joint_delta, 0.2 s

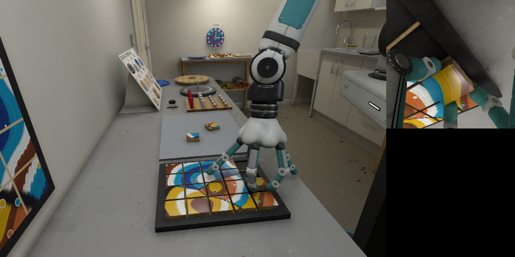R joints -30 27 127 34 23 -111, 418 266 33, 0 25 -97, -33 92 23, 47, tips 0 -31 147, 106 -34 135, 18 26 147, -19 26 147, -108 -35 134. Torso joints 710. Camera 451 714 364, 23 -88 -41, -97 -24 -4

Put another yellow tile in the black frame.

R500500500499500501499t500499500i501500500m499500500r500499500l501500500
